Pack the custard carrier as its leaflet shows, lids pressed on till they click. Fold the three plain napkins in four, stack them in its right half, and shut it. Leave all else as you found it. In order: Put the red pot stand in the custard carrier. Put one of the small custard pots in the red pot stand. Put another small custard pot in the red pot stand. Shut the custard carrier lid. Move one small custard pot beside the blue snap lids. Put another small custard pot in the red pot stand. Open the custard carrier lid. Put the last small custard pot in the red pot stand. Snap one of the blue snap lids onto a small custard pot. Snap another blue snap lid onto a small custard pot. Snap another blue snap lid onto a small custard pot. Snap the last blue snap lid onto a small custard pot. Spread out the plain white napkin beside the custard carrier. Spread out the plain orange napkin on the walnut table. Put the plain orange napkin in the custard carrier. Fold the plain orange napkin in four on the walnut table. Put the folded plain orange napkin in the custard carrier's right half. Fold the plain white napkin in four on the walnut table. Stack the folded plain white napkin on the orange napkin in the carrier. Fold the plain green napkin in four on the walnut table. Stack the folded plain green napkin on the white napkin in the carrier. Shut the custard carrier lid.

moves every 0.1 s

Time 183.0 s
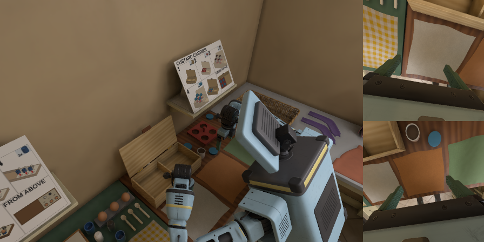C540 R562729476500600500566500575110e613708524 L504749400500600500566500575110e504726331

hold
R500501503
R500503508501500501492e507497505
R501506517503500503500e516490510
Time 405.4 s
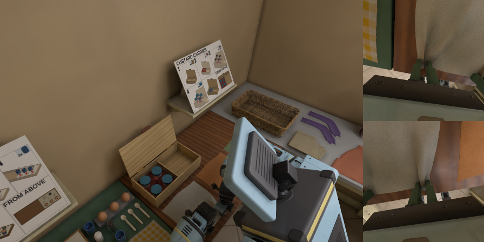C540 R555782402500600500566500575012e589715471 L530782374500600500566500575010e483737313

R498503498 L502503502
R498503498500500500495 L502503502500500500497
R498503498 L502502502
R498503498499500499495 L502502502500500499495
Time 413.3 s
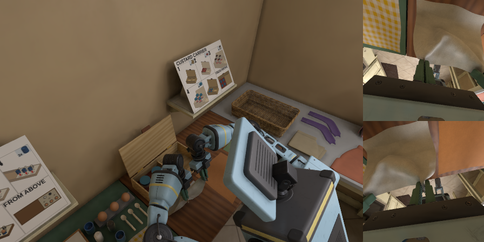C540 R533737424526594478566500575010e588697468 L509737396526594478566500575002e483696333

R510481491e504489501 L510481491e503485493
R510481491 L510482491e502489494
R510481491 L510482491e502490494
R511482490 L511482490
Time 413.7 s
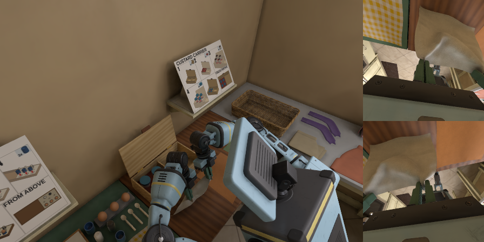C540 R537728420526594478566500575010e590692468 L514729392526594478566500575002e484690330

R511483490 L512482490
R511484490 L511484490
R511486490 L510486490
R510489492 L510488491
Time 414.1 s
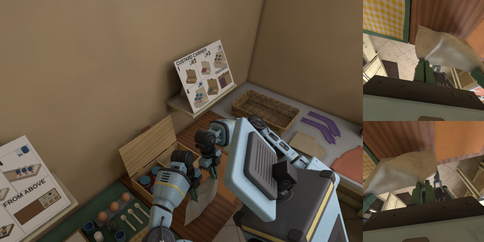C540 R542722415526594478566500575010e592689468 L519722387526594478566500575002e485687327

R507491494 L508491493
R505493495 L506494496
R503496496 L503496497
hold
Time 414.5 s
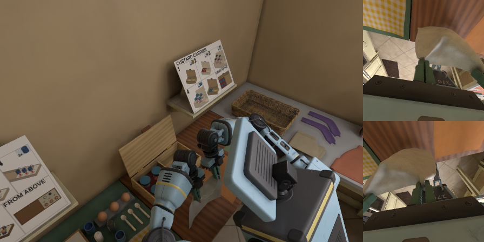C540 R544719414526594478566500575010e593687468 L521720385526594478566500575002e486686325

hold
R500500500
hold
hold
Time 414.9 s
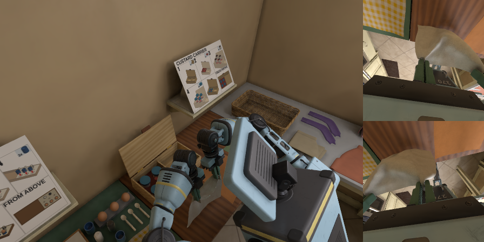C540 R544719414526594477566500575010e592687468 L521720385526594478566500575002e486686325

hold
hold
hold
hold
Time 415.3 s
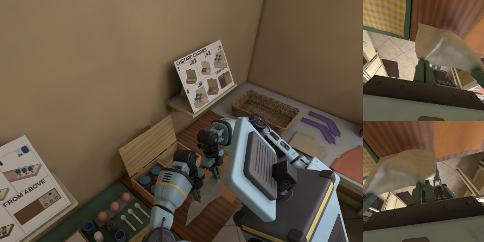C540 R544719414526594477566500575010e592687468 L521720385526594478566500575002e486686325

hold
hold
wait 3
R499501501 L499501501
R498503502 L498503502
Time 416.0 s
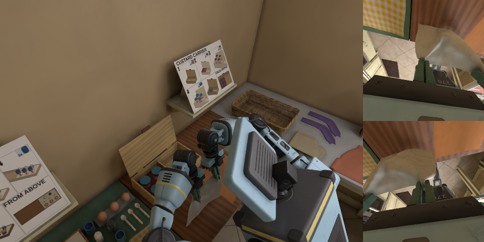C540 R544719414526594477566500575010e592687468 L521720386526594478566500575002e486686325

R497506504 L497506504
R495509505500500501500 L495509505500500501500
R493512507 L493511507
R491513508 L491513509
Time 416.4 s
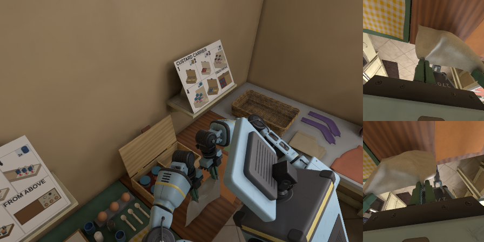C540 R542723416525594477566500575010e592689469 L519724388526594477566500575002e485687327

R490514508 L490514509
R490515508e498505500 L490515509
R490515509 L490514509
R490514510 L490514509
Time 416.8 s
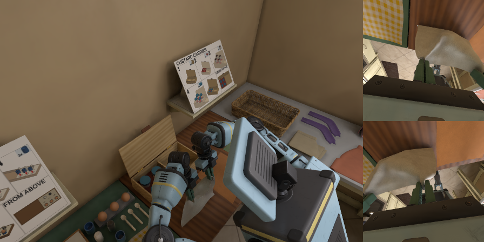C540 R538729420525594477566500575010e591692469 L514730392526594477566500575002e484691330

R490514510 L489514509e500504507
R490514509 L489515509e500504507
R490514509 L490514510e500505507
R489515509 L490515509
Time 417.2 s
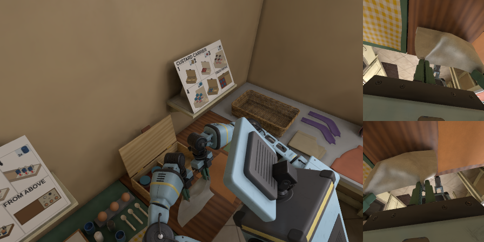C540 R534735423525594477566500575010e589696469 L510736395526594477566500575002e484693332

R489515509 L490515509
R490514509 L489514509
R490515509 L490514509
R490515508 L491515508
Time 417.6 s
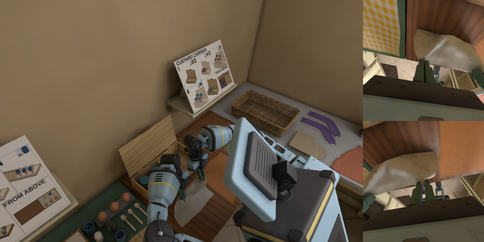C540 R528742428525594477566500575010e587700468 L505743400526594477566500575002e484697336

R491515508 L490516508
R491516508 L490516508
R491516508 L491516508
R491516508 L491515509
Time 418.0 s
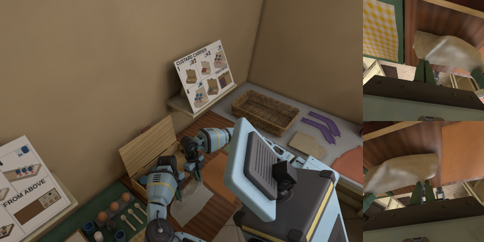C540 R524749431525594477566500575010e585704466 L501750403526594477566500575002e484701339

R491516508 L491516508
R491515508 L491516508
R491515508 L491515508
R491515508 L491514507e502503509
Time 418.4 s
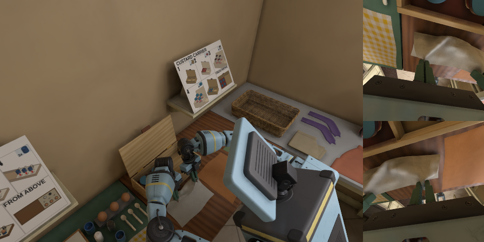C540 R520756435525594477566500575010e582708464 L497757407526594477566500575002e484705342

R493512506 L493512506
R495510505 L495509505
R496507504 L496507503
R497504502 L497505502
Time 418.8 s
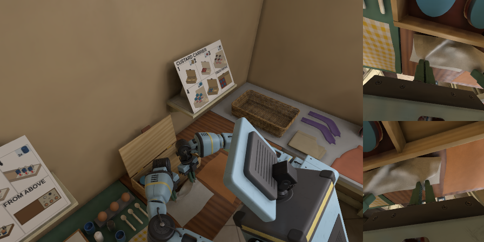C540 R518761437525594477566501575010e580710462 L494761409526594477566500575002e485706344

hold
hold
R500500500
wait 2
R501501499 L501501499
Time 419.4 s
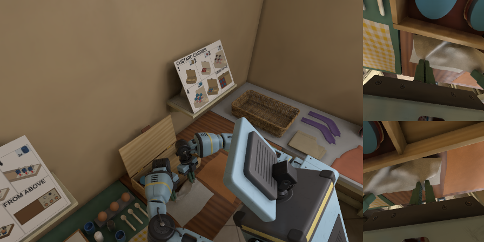C540 R517761437525594477566500575010e580711462 L494762409525594478566500575002e485706345

R503502498501500501500 L503502498500500501500
R506504496502500502500 L506503496501500502500
R508505495502499502500 L508505495502500503500
R510506493502500502500 L510506493503500503500
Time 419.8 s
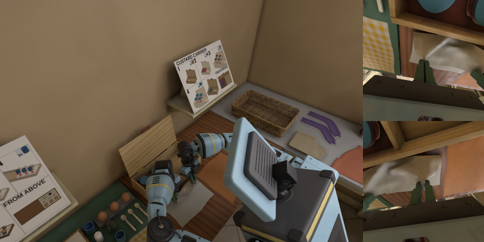C540 R519763436523595479566500575010e583711465 L496763408523595479566501575002e484706342

R511507491502500503500 L510507492503500503500
R511508492503500504500e510498511 L511507492503500503500
R511508492503500504500e508497509 L511508492503500504500
R510507492503500504500e508497508 L510509492504500504500
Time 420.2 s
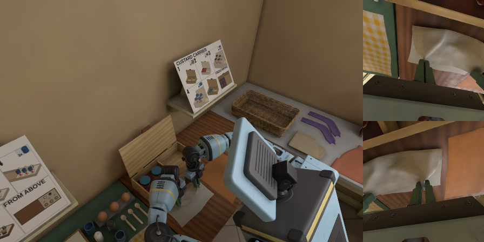C540 R524766432518597484566500575010e587710469 L501767404517597484566501575002e483707337

R510508492504500504500 L510509492504500504500
R511509492504500504500 L510509492504500504500
R511509493504500504500 L510509492504500504500
R510509492504500504500 L510509492504500504500
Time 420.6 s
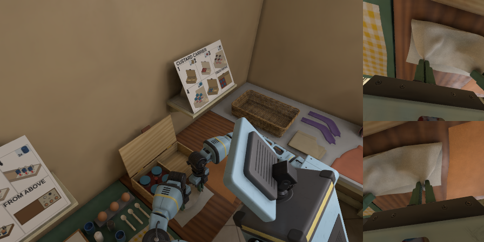C540 R528770429512599489566500575010e590710473 L505770401512599489566500575002e481708332

R510509492504500504500 L510509492504500505500
R510509492504500505500 L510509492504500505500
R509509493503500505500 L509509493504500504500
R508508494503500504500 L508509494503500504500e499500495
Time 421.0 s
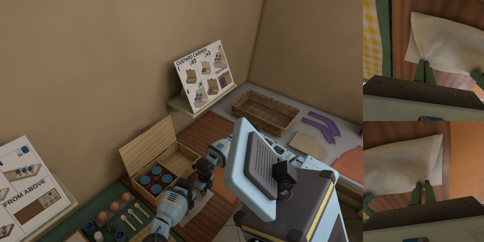C540 R533774426504600496566500575010e592710475 L510775397504600496566500575002e481709328

R507507494503500503500 L507508495503500503500e500498497
R505505495502500502500 L505505496502500502500
R503503497501500502500 L503503497501500502500
R502503499
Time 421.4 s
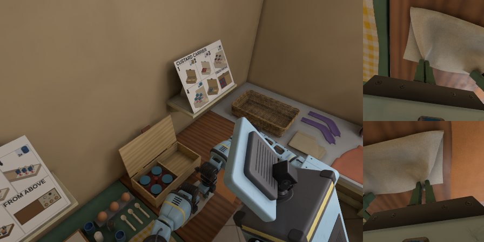C540 R536777424500600499566500575010e593710475 L512777395500600499566501575002e480708327

hold
hold
hold
R501501499 L500501500
R501503499 L501503500
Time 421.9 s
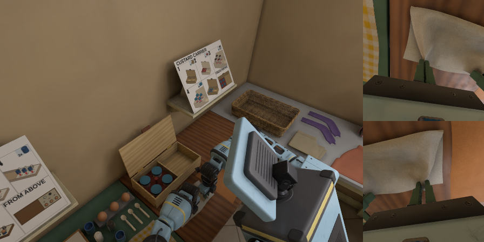C540 R536777423500600500566500575010e593710475 L512777395499600499566501575002e480708327

R501505498501499500500 L501505501
R502506497 L501506501501501499500
R502505497 L501505500
R501503498 L501503500
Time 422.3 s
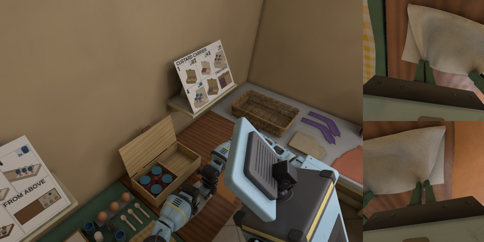C540 R537779423500600500565500576010e593711475 L513780396500600500566500575002e480710327

hold
R500501500 L500501500
hold
hold
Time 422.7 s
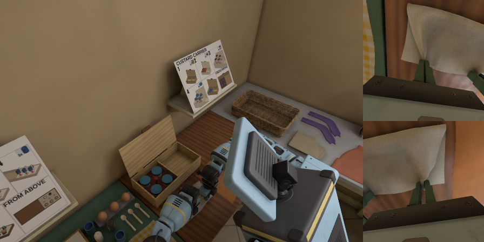C540 R537780422500600500565500576010e592711475 L513780396500600500566500575002e480710327

R501500501500500500505 L499501499500500500514
R501500502500500500515 L498501498500500500516
R502499503500501500507 L497501497
R504499503500501500506 L497500496500499500512
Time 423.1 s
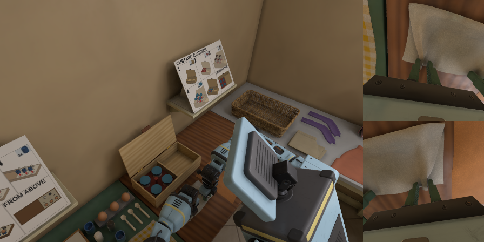C540 R537780423500600500566500575025e593711475 L512780395500600500566500575018e480710326

R504500504 L497500496
R504500504500500500523 L496500496500500500512
R504500504 L495500495
R504500504500500499512 L496500495500500500512
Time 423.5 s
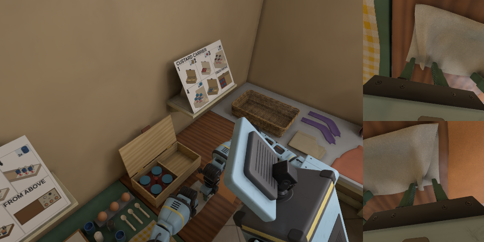C540 R539780425500600500566500575043e595711477 L510780393500600500566499575042e480710323

R504500504 L496501495
R504500504500500500505 L496501496499500500506
R503500504 L497500497
L498500498
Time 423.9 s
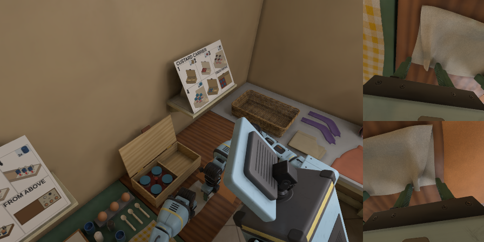C540 R541780426500600500566500575060e597711478 L509781391500600500566500575060e480711321

hold
R500500500
hold
hold
R502500499499500500500 L502500498
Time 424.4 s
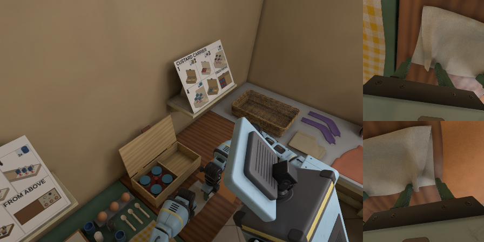C540 R541780427500600500566500575060e597711478 L508781391500600500566500575060e480711321

R503501497 L504500497501500501500
R505502495 L505500495
R506502495500500500497 L506500494
R505502497 L506501495
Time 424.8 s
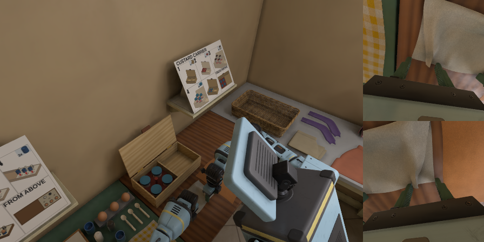C540 R543780425500600500566500575057e598712479 L511781389499600501566500575060e480711319

R503502498500500500495 L505502496500500500494
R502502500 L502502497
R502501502500500500494 L499501497500500500489
R502500503 L498501497
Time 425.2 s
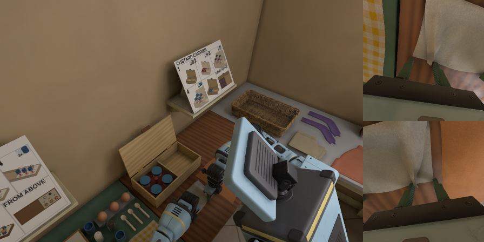C540 R544781425500600500566500575047e598712479 L511781387499600501566500575049e480711318

R502500502500500500495 L498500498500500500494
R502500502 L498500498
R502500503500500500494 L497500498500500500494
R502500503 L497500497
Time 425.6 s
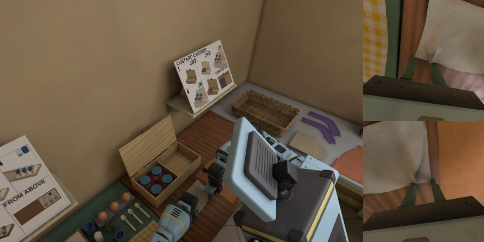C540 R545781426500600499566500575036e599712480 L510781386499600501566500575037e480711317

R502500502500500500495 L498500497500500500494
R502500502 L498500498
R502500502500500500497 L498500498
R502500502 L498500498
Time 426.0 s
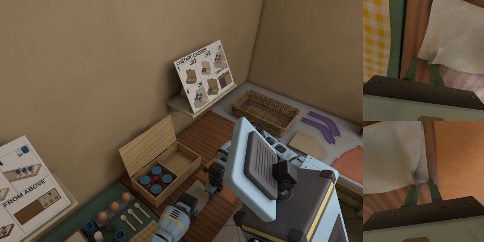C540 R546781427500600499566500575028e601712481 L510781385499600501566500575031e480711315

hold
L499500500
L499500500500500500497
hold
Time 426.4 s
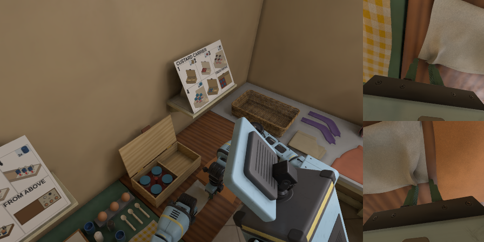C540 R546781427500600499566500575028e601712481 L509781385499600501566500575028e480711315

hold
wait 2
R500500501500500500497
R501500502500500500492 L499500499499500500492
R501500503 L498500499
